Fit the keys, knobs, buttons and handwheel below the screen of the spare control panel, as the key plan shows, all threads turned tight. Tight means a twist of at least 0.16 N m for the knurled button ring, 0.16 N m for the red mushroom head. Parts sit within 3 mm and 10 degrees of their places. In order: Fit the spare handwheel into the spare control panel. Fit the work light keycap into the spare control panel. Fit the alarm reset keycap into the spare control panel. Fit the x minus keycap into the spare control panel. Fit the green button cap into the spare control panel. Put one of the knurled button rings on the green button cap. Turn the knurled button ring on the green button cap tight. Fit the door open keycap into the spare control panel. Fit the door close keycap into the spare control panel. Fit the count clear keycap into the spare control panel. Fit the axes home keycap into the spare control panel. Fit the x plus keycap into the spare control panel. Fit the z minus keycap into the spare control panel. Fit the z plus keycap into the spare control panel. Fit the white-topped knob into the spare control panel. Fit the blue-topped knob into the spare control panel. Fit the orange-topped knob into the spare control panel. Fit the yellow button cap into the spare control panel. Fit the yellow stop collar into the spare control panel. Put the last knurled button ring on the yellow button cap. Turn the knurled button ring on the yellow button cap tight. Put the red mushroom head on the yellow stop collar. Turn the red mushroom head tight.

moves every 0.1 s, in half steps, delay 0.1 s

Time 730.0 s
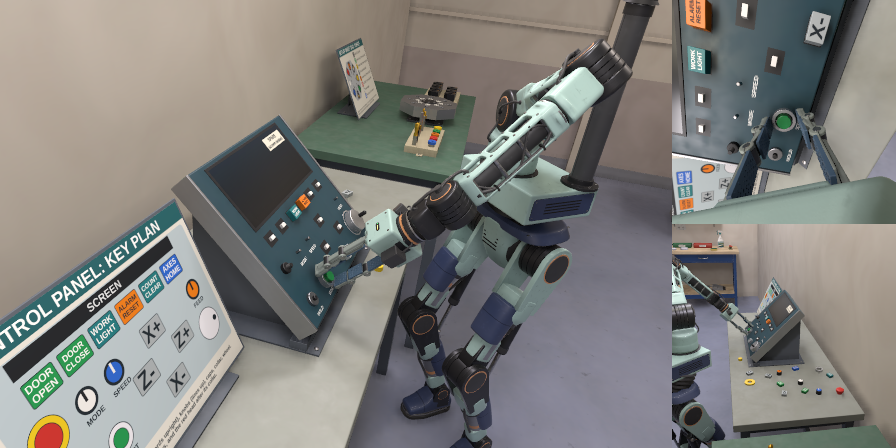C528 R513644471432571520573562527049e619539489

R500500498504496498500e506504498
R500502498522476493500e504506498
R500502500545452486500
R500502500563434481500
R498500500575422477500
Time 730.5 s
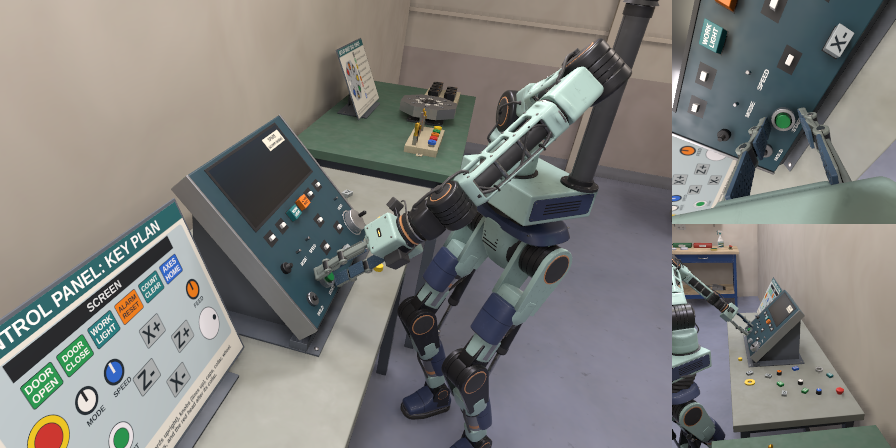C528 R513644471433571520567547558051e619539489

R498500500579418477500
R498498500579418477500
R500500500579418475500
R500500500579416475500
R500502500577418475500
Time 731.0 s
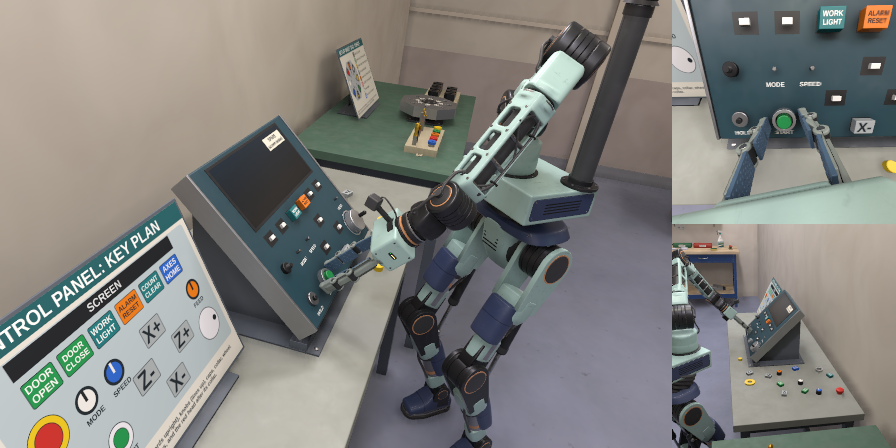C528 R512644471432571520503475597051e610533494

R500502500579418475500
R500500500579418475500
R500500500579418475500
R500500500579418475500
R500502500577418477500
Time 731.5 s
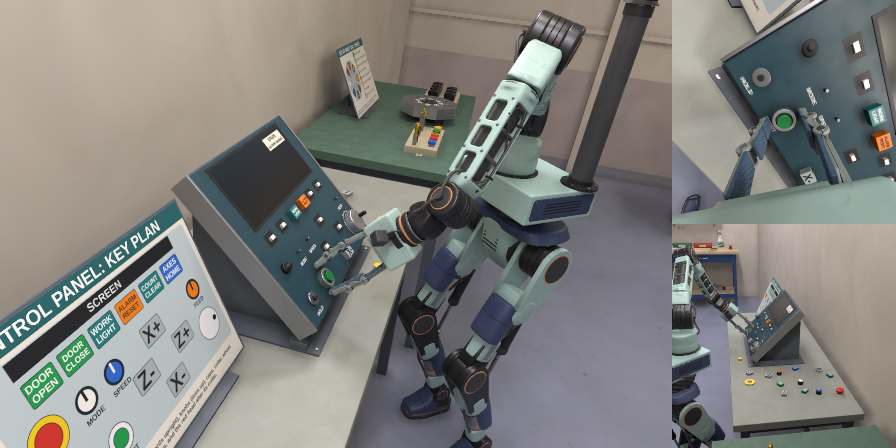C528 R512644471433571520435430530051e600529499

R500500500577418477500
R500500500579418475500
R498500500579416475500
R500502500579416475500
R502500502579418477500
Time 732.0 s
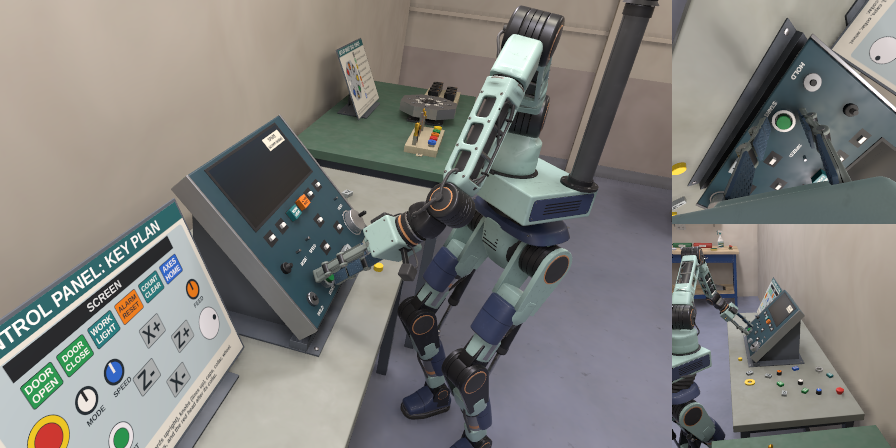C528 R512644471433571519440462430051e592527503

R500500500577418477500
R498500500579416475500
R500500500579418475500
R500500500579416475500
R500500500579416477500
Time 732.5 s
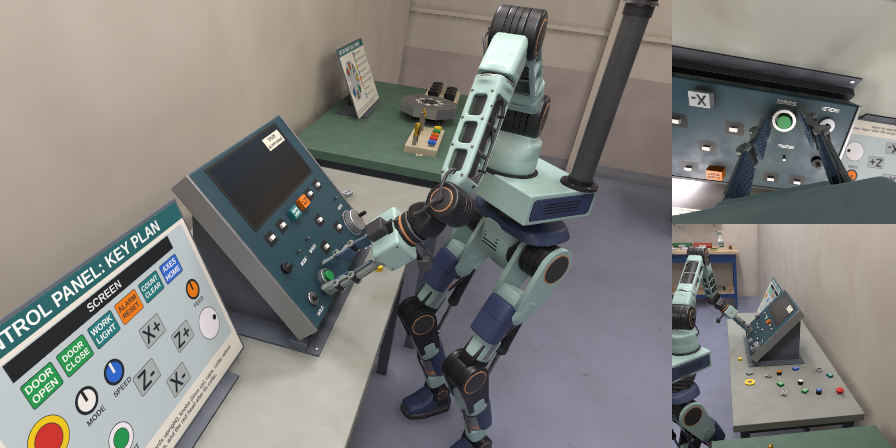C528 R512644471433571520510536407051e587527506

R500500502579418477500
R500502500579416475500
R498500500577418475500
R500500500577418477500e475502513
R500500500569426479500
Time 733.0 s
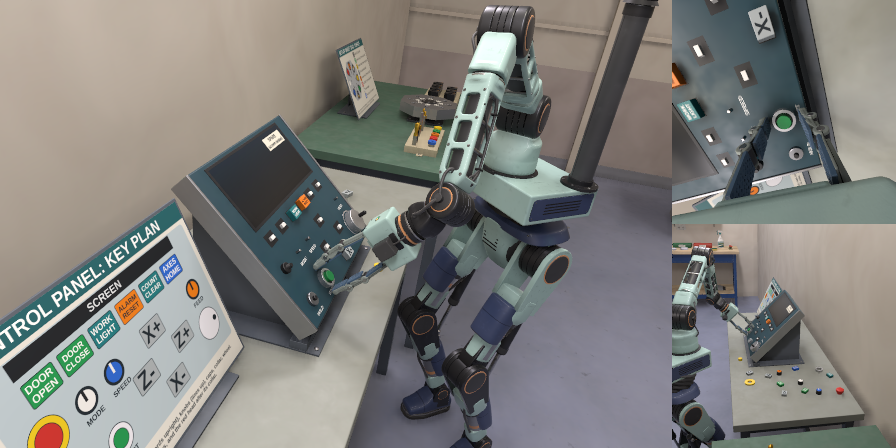C528 R512644471433571520570570486051e582527509

R498500500555442484478
R500500500532466491500
hold
R500500500
hold
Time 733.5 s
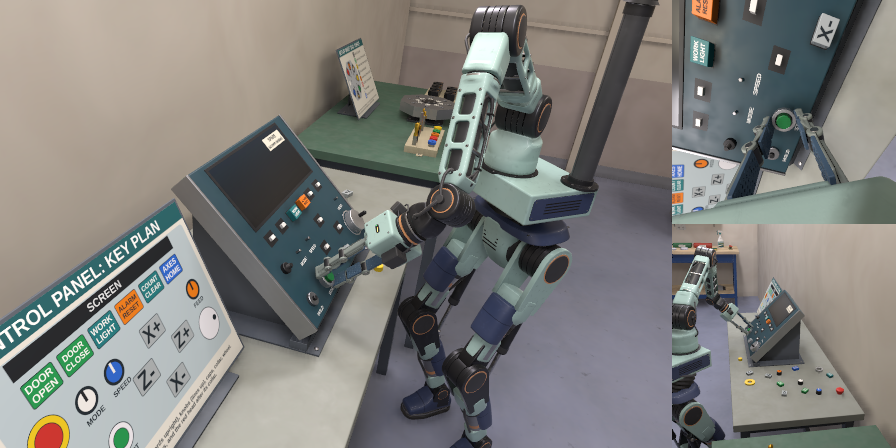C528 R512644471432571520572560534038e579528511

hold
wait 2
R500500500480522505500
R500500500455546512500
R500500500439564518500
R500500500431574521500
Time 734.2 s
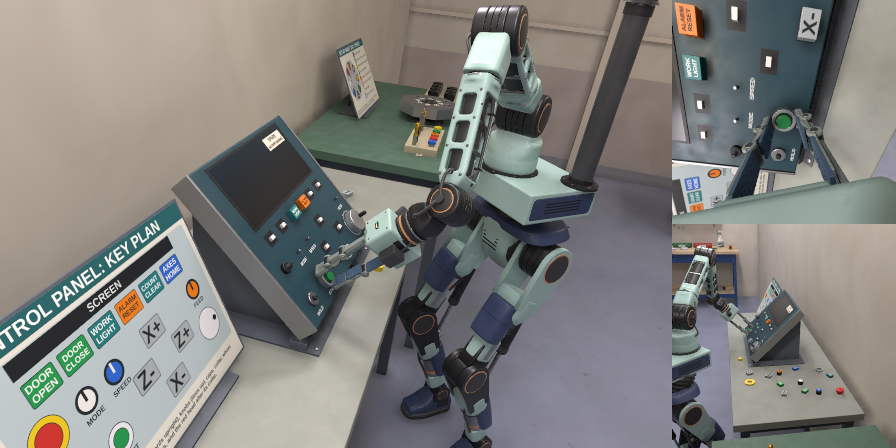C528 R512644471432571519573568503038e580527510

R500500500427578521500
R500502500425578521500
R500502500425578523500
R500502500425580523500
R500502500425578523500
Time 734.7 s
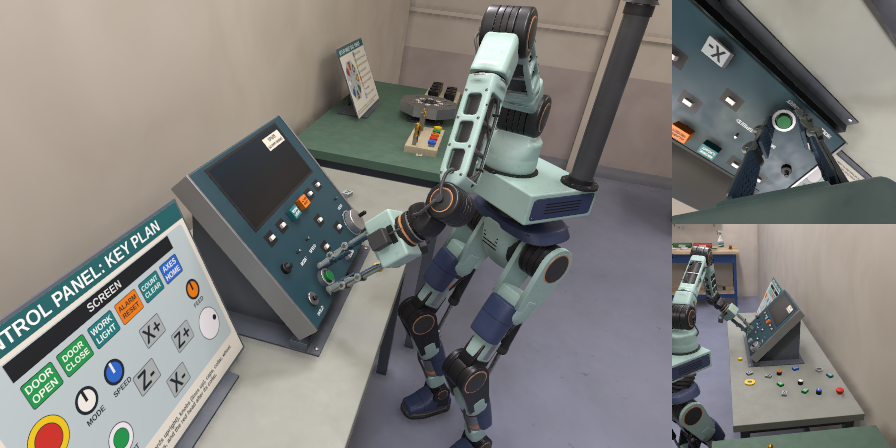C528 R512644471432571520535554424038e583527508

R500502500425578523500
R500502500425580523500
R500502500425580521500
R500502500425578521500
R500502498427578521500
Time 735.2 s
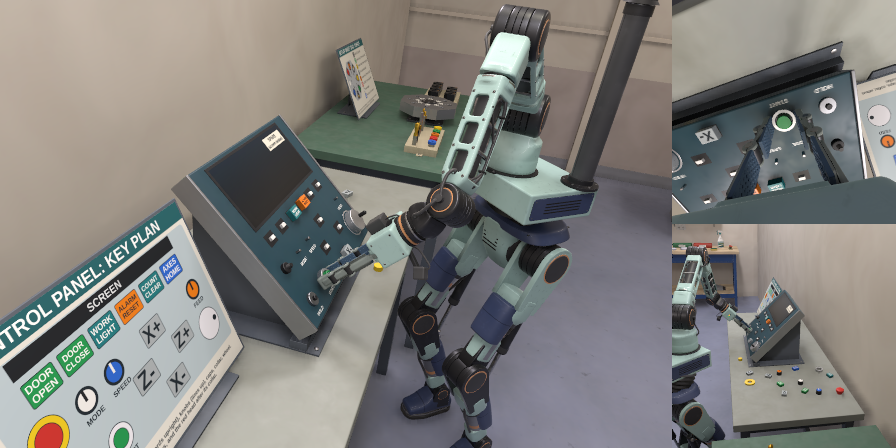C528 R512644471432571519461488409038e588527506

R500502498427580521500
R500502498427578521500
R500502498425578523500
R500502498427578523500
R500500498427578521500
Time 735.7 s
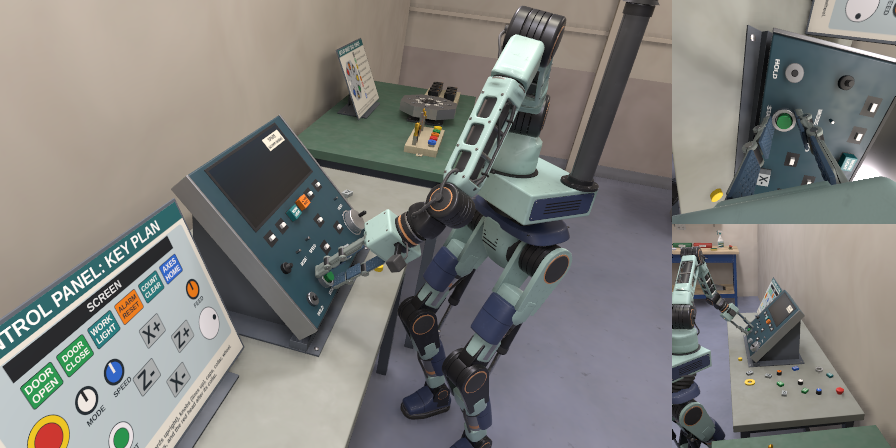C528 R512644471432571520427432494038e595528501

R500500500425578523500
R500500500423578523500e522504489
R500500500425576523500
R500500500425578523500
R500500500427578523500
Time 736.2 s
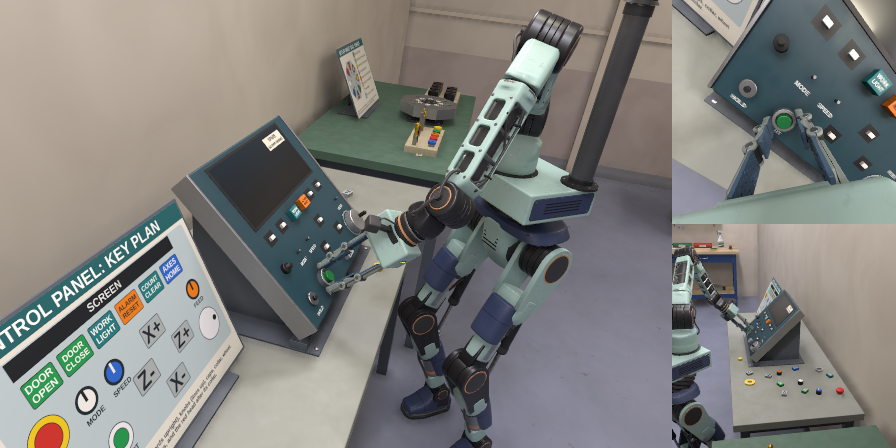C528 R512645471433571519464445575038e600529499

R500500500427578523500
R500500500425580523500
R500500500427578523500
R500500500427580523500
R500500500427580523500
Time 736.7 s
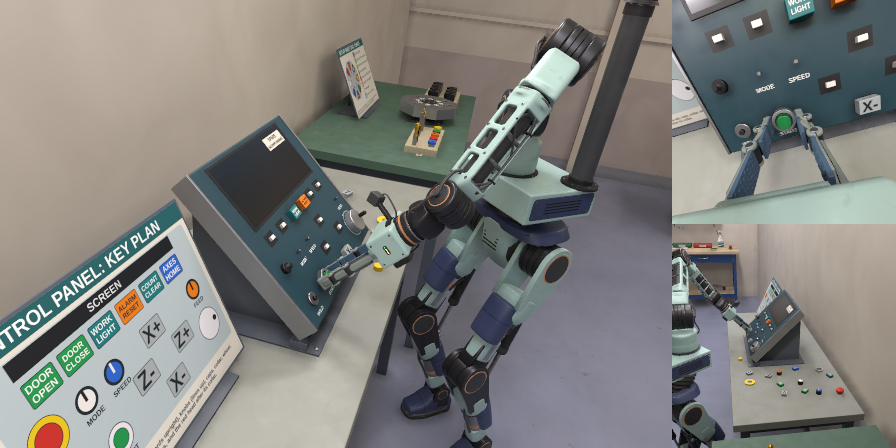C528 R512645471433571519537510592038e609532494

R502500500429576523500
R502500500437568519500e543530480
R502500500447558518500e549540476
R502498500455548514500e549540478
R502498500463540513500e541538482
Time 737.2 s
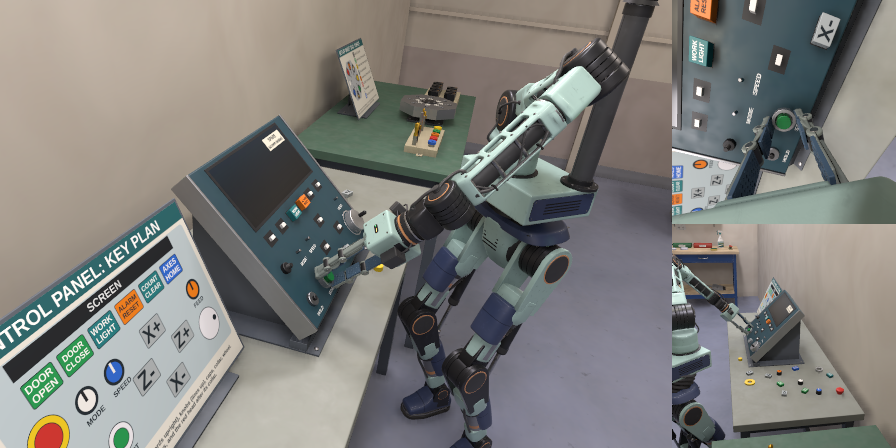C528 R512645471433571520574562528038e620540489

R502498500465536513500e539538484
R502498500470534511500e533534487
R502498500480522507500
hold
hold
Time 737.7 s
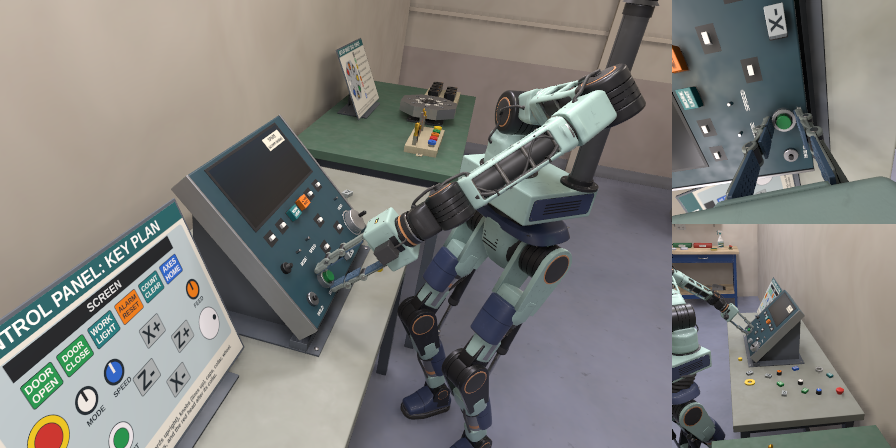C528 R512645471433571520570570487038e628548485

R500498498498502500510
hold
hold
hold
R502498500
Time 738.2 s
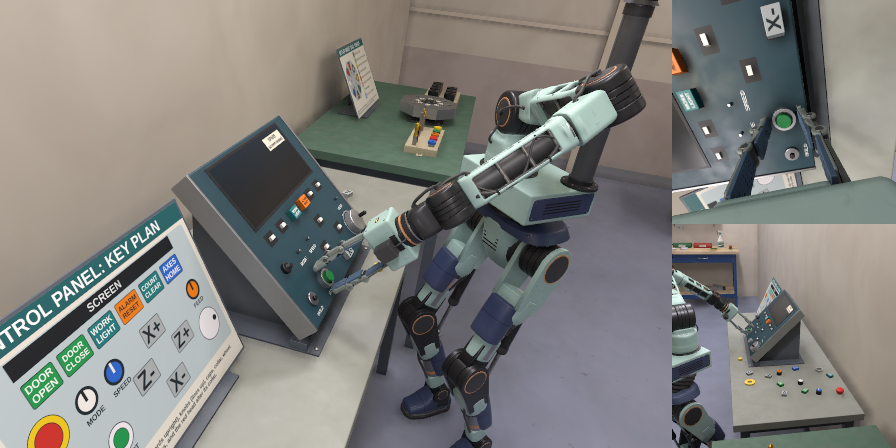C528 R512645471433571520570570485048e628548485

R514486499e524502501
R526470497500498500496e538492506
R530450507500496492500e525458519
R525432527501494480500e498414540
R512418555501492474500e469380563
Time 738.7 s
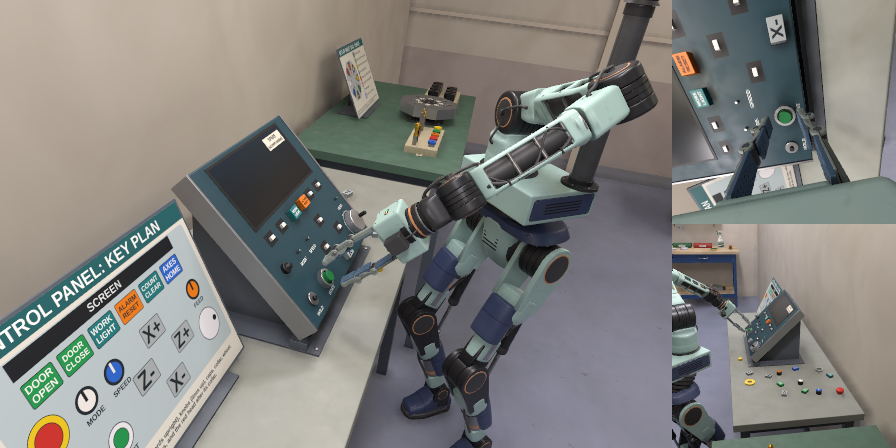C528 R517638471434573519572568487044e633544487

R499410574501490472500
R484414585501490472500
R472420593501488472500
R464426595501488470500e420412607
R458428594499488472500
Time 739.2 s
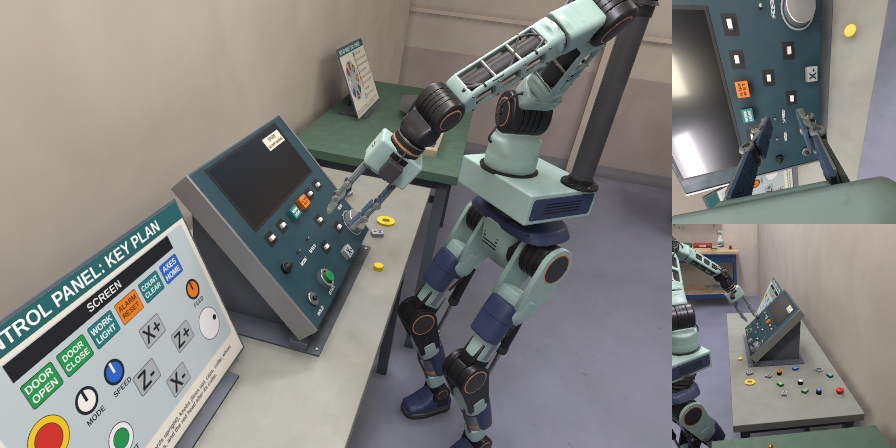C528 R515616490452587513587549495044e620512509

R456430596499486474500
R458432598499484474500
R462434597499484476500
R468434599499484476500
R478436605499482478500
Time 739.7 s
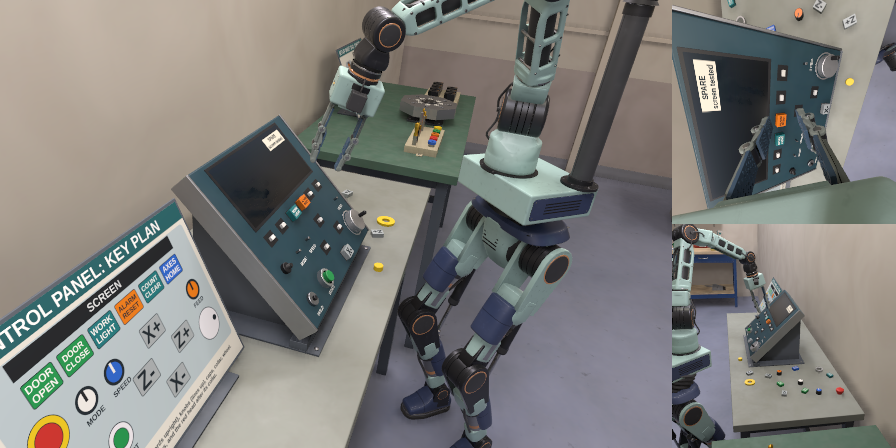C528 R503594519475597506597524509044e600499536

R485444611497482480500
R497458618499482482500
R503472620499484486500
R507492622498484488500
R509514622498486490500
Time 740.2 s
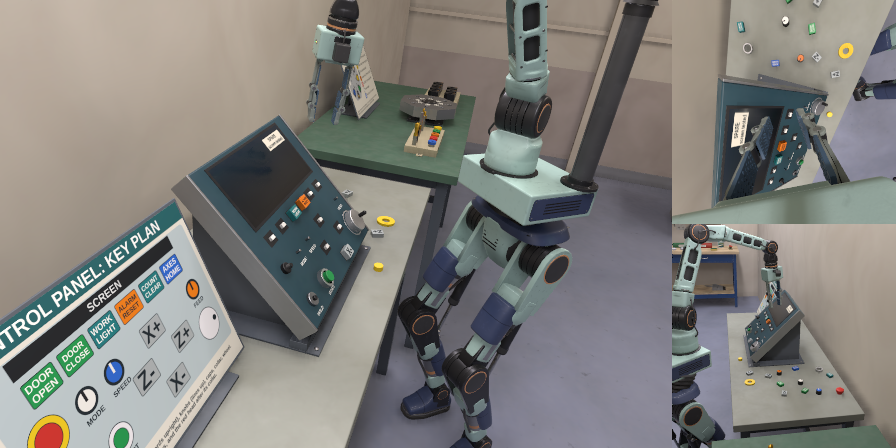C528 R501583547490599502597510524044e594497547

R509536620500488492500
R509550614500488494500
R507562610500490494500
R504570604500492496500e451520514
R502578598502492498500
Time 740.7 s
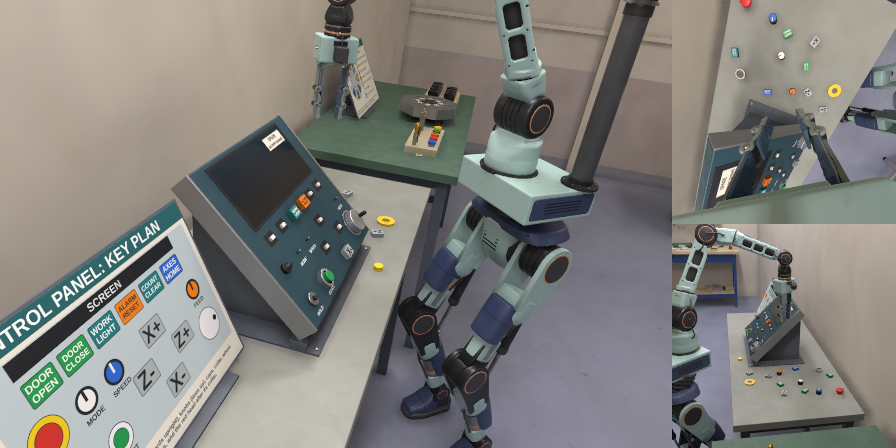C528 R503595582498600499593502536044e583500555

R500582596502492498500
R498586590500494500500
R496592586500494500500
R495594580502494500500
R491596578502494500500
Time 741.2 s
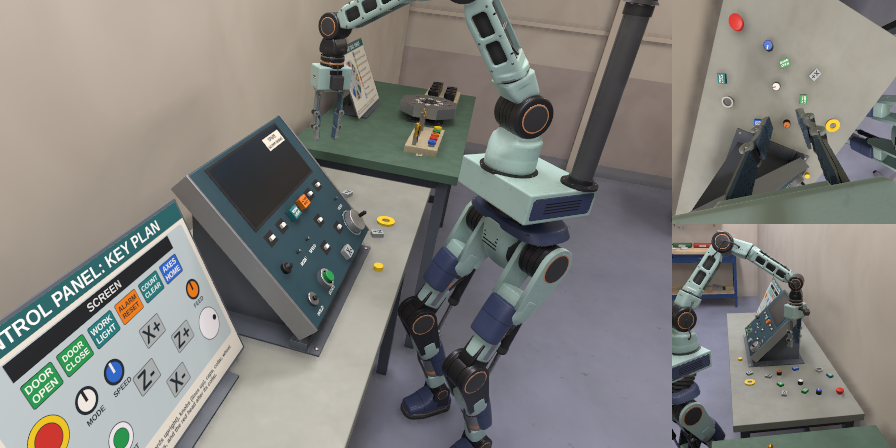C528 R503616605499600499591501541044e569508562

R489600574500494500500
R489598570500494502500
R490592558502494502500
R490582544502496502500
R491568522502496502500
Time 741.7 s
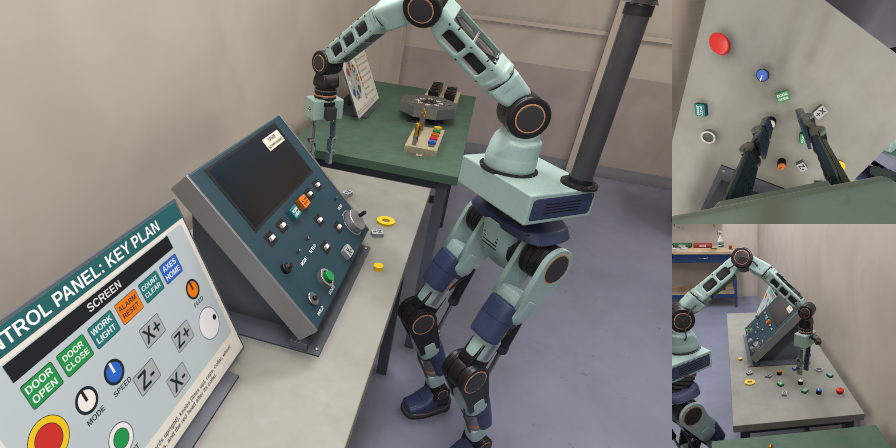C528 R500643625500600499588500547044e553524576

R496550508
R500526500
hold
hold
hold
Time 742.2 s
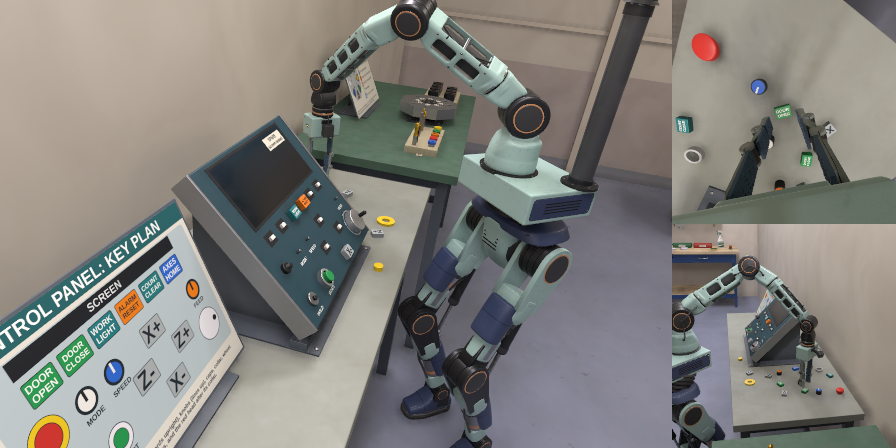C528 R499654628500600499588501548044e549530579

hold
R498508500
R496518500
R496528500500502498500e486522497
R498532500e484526497
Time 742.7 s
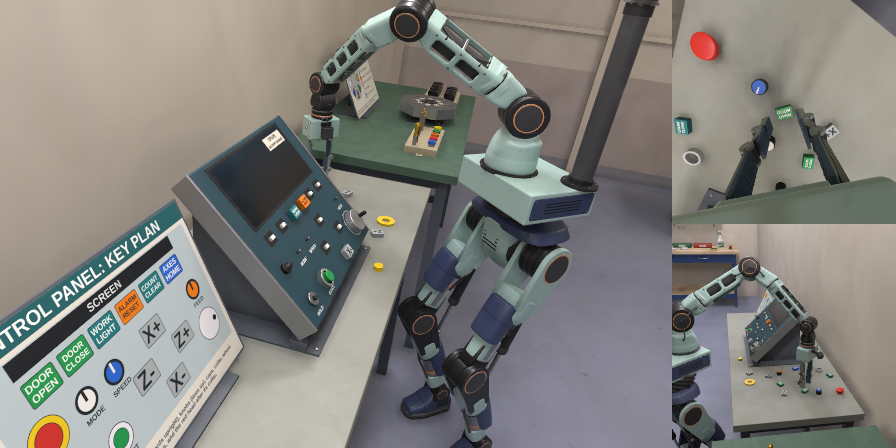C528 R499657628500600499588501548044e548531580

R500532500
R500528500
R500518500
R500510500500500500478
hold
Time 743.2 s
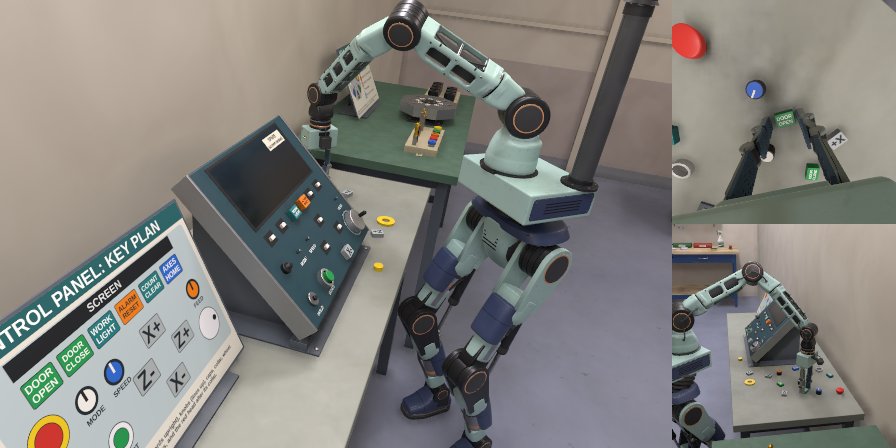C528 R499664627501600499588500547044e545537580

hold
hold
hold
hold
hold
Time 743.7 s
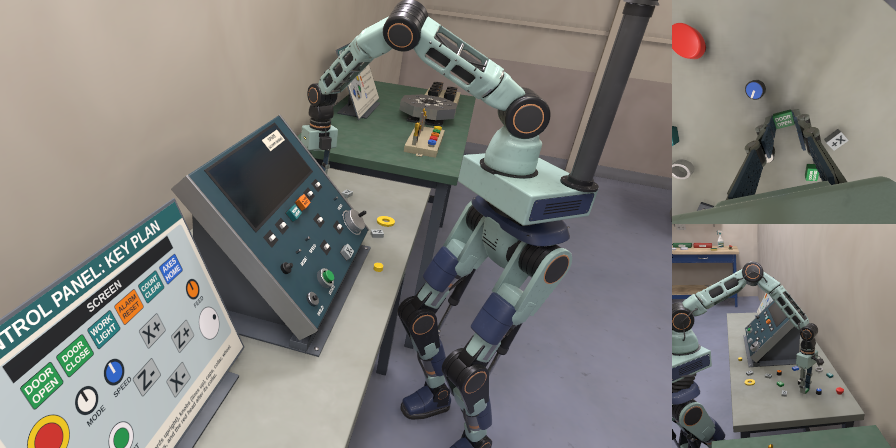C528 R499664628500600499588500547032e545537580

hold
R500480500
R502454496500498500500
R507428478500496500500
R510410460500494500500
R510398446500492500500
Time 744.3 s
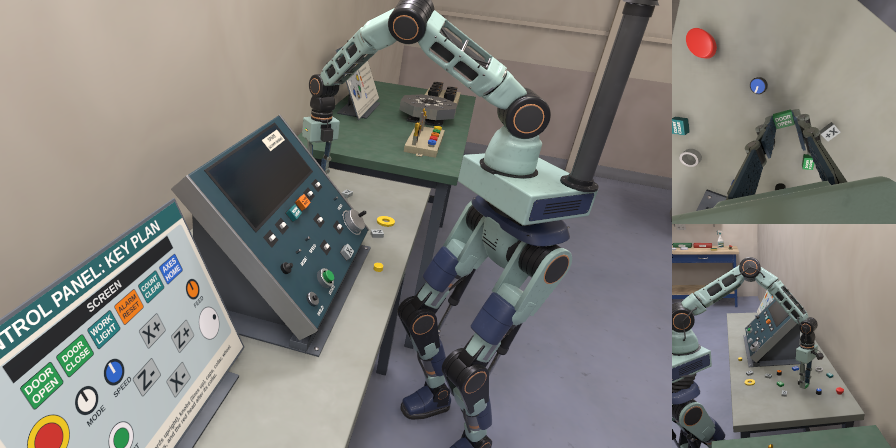C528 R499655626500600499587500549032e548530578

R510394440500494500500
R511396436500494498500
R509396432500494498500
R507398428500494498500
R505400424500492500500
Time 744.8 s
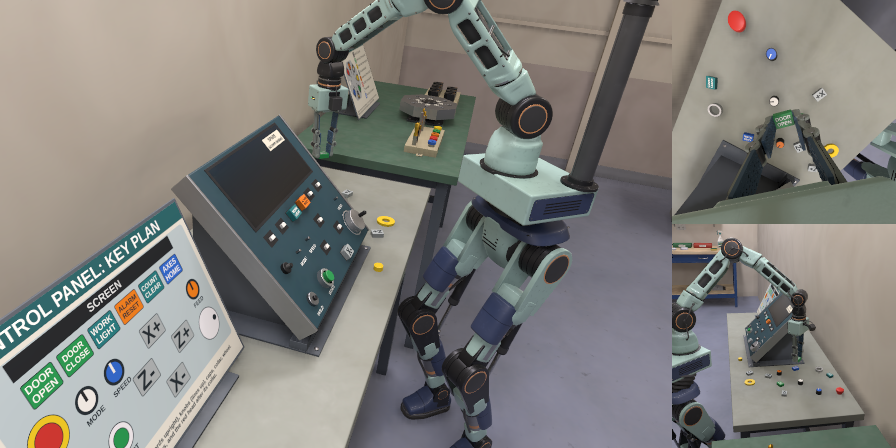C528 R502626610499600500584501554032e564512565

R503404422500492500500
R501406418500492500500
R498412414500492500500
R494416408500492502500
R490424404500490504500
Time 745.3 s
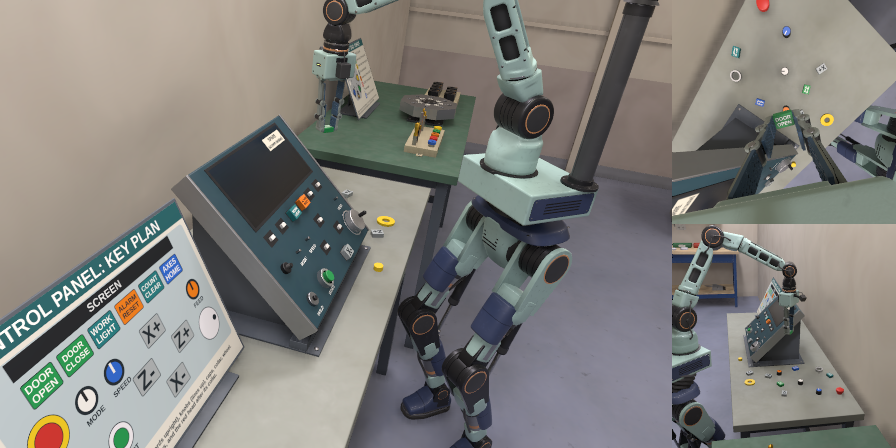C528 R503600588497600501580502560032e582500558

R488430397502488504500
R484442391502488504500e527494473
R483454385504486506500
R481472383504484510500
R481488381504482512500
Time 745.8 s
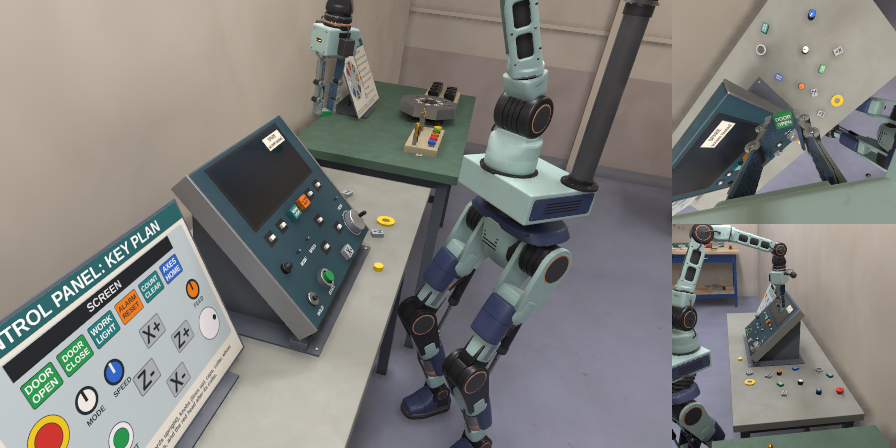C528 R500582556491600503572504570032e593497550

R483504375505482514500
R485518377507482516500
R491530378509480518500
R497536382509480520500
R503540382511480522500
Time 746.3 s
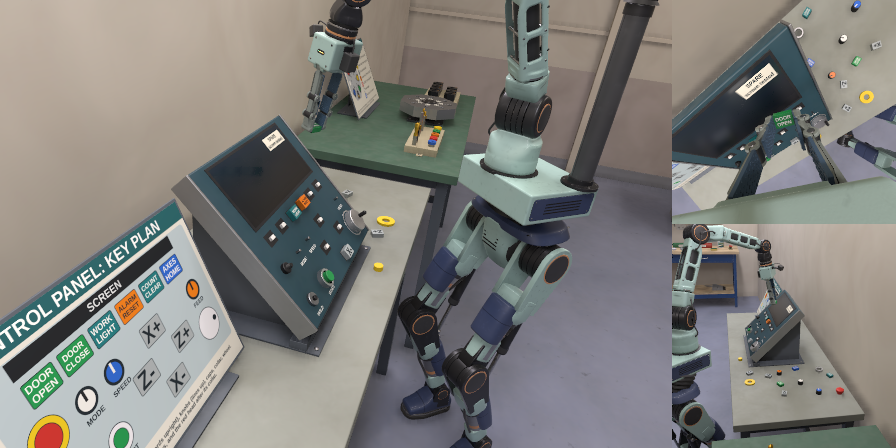C528 R496585526478597507559507580032e595498542

R507540384513480523500
R507540382513482525500
R507542384513484525500e527534423
R505544384515484525500e528546411
R499546384515484525500e526558407
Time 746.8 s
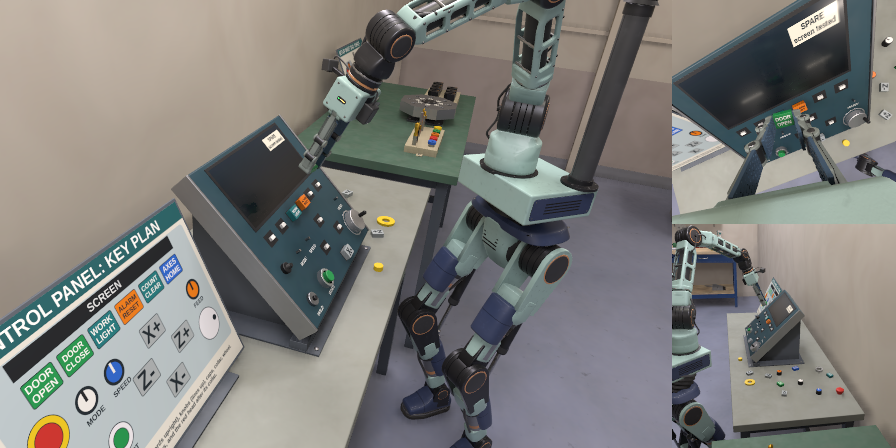C528 R498596494457589513543508590032e601504525

R488552391515486525500
R480558401515486525500
R473556425515488523500
R468552451513490521500
R465544481508494512500
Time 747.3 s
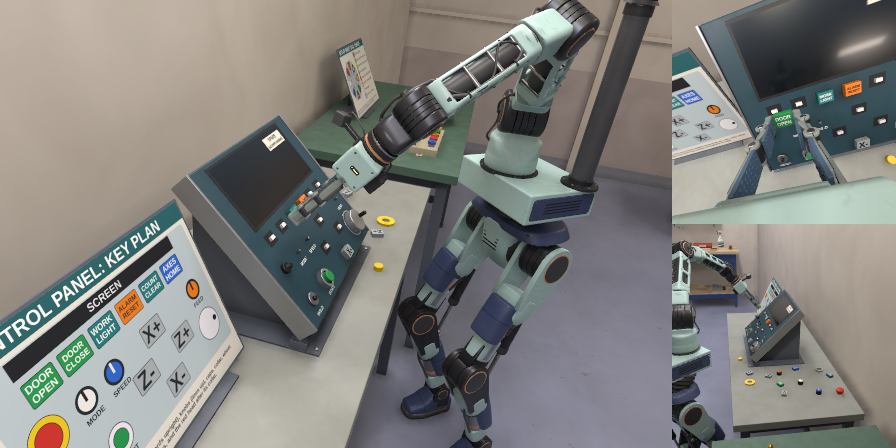C528 R495610467437575519530501595032e605524501

R468534503
R478518509
hold
hold
hold
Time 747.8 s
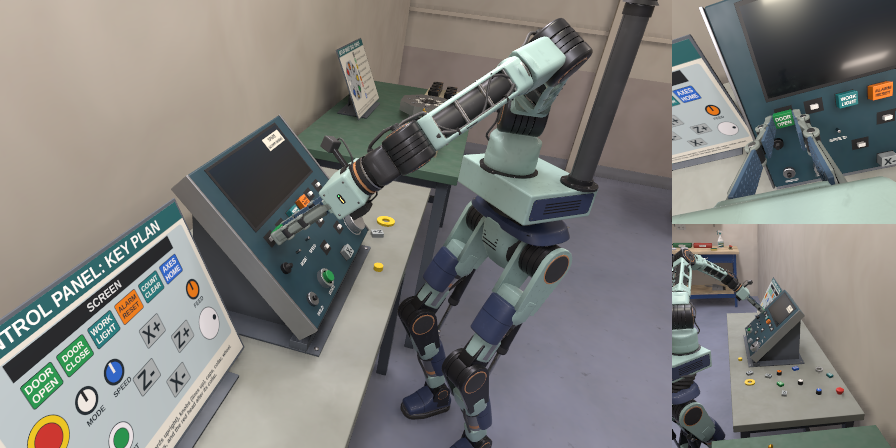C528 R488617465432571520528500596032e603533495

hold
R500500502
R498502502
R496504504500500502500
R494506504
R492506502
R492508504
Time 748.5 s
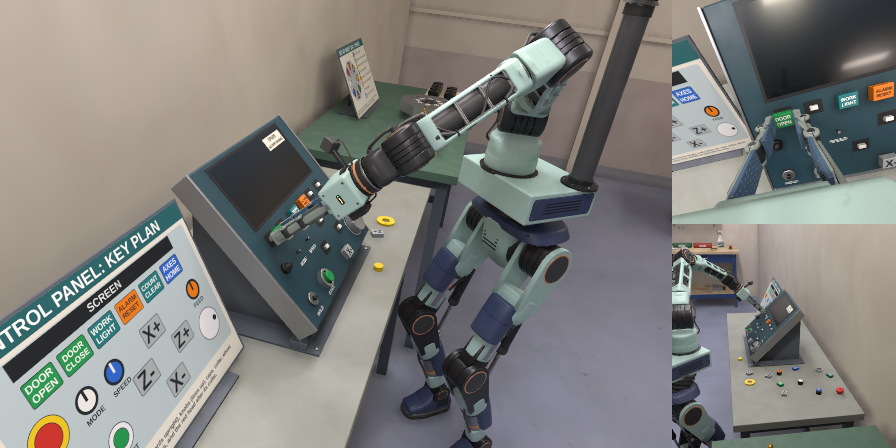C528 R488618465432570520528500596032e603533495

R492510504
R494508502
R492506502
R492508504
R492510504
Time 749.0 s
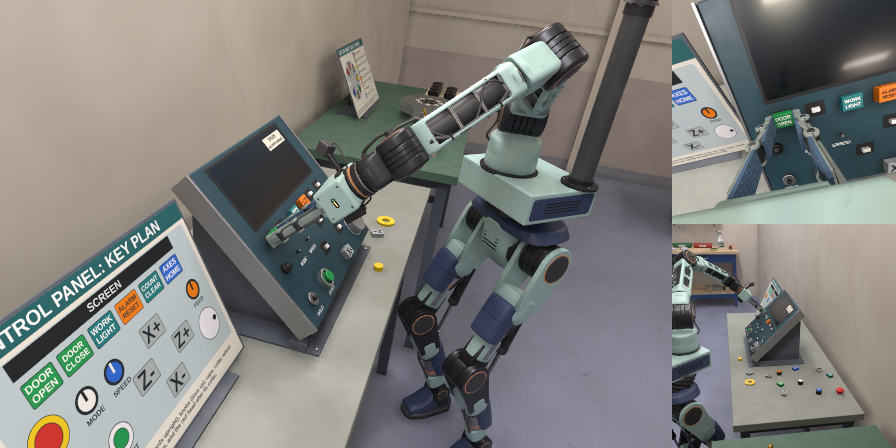C528 R485620466432570520528500596032e601535495

R490512504
R488516504
R484518505
R482520507
R496504500
